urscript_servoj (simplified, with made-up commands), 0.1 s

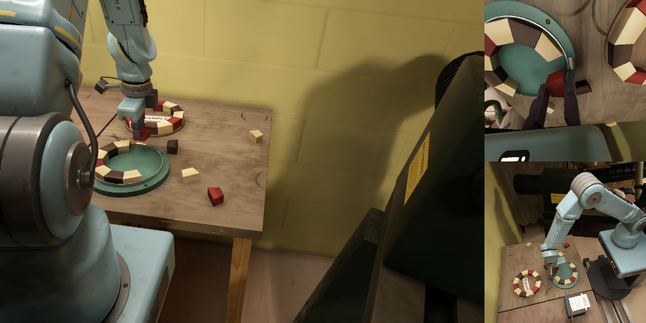R joints -11 48 -3 109 -2 27 85, 544 74 79, 0 0 -100, 100 4 0, 24. Torso joints 480. Camera -157 -213 513, 81 4 -58, 11 -99 8
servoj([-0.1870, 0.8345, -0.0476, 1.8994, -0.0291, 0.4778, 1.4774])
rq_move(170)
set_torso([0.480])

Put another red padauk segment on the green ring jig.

servoj([-0.2000, 0.8521, -0.0469, 1.8950, -0.0033, 0.4596, 1.5074])
rq_move(254)
